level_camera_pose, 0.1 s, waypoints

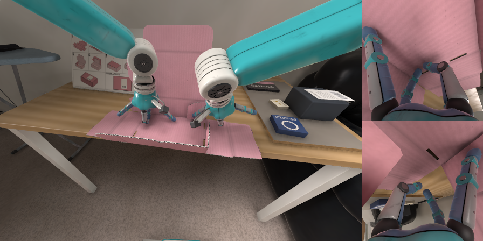R 138 252 330, 35 80 48, 8 -54 84, 7, tips 0 -10 123, 94 0 111, 0 10 123, -96 0 109. L -123 279 344, -14 98 11, 1 11 -99, 7, tips 0 10 122, 95 0 110, 0 -11 123, -96 0 108. Base. Head 2 40. Camera 1035, 0 64 77, 100 0 0
R534563332535580548508446584007t500500500i500500500m500500500r500500500 L469570336486598511501511401007t500500500i500500500m500500500r500500500 B500500500 E500500

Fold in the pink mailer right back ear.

R533563333537578550511443581008i505500494 L469571335486599510500510401022t500516506i501500499m500498501r500500499 B499500500 E498497
